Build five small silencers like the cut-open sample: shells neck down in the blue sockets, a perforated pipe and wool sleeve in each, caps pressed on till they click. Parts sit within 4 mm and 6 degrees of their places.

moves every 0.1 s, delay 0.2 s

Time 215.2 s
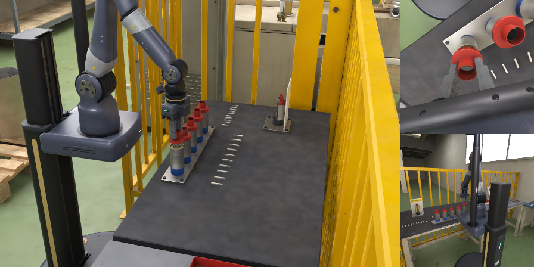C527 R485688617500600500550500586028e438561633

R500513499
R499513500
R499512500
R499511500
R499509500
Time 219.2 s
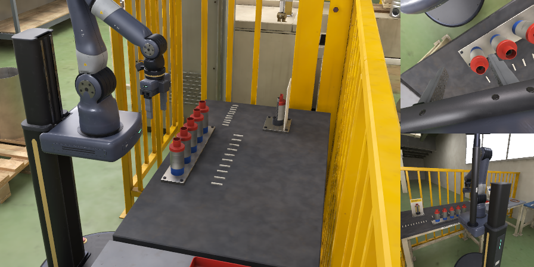C527 R468668621500600500551500586070e406558645

hold
hold
hold
hold
hold
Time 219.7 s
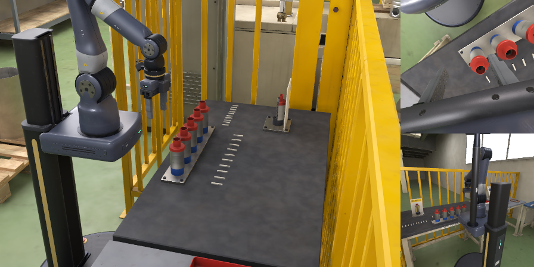C527 R468668621500600500551500586070e406558645

done
